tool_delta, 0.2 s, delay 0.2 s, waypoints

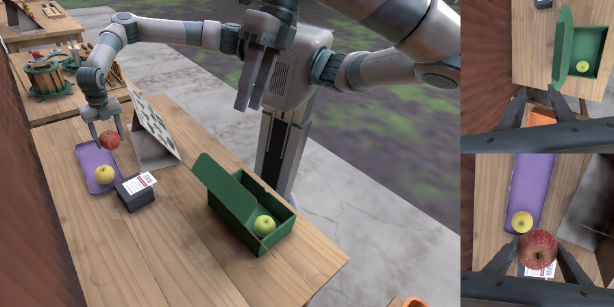R -439 657 805, -1 100 0, 78 1 63, 76. L 51 280 483, -22 94 -27, 59 35 73, 46. Base. Camera 868, 3 66 75, 100 -5 0

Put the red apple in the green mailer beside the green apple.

R436543482499499500495 L500500499500500500500 B500500500
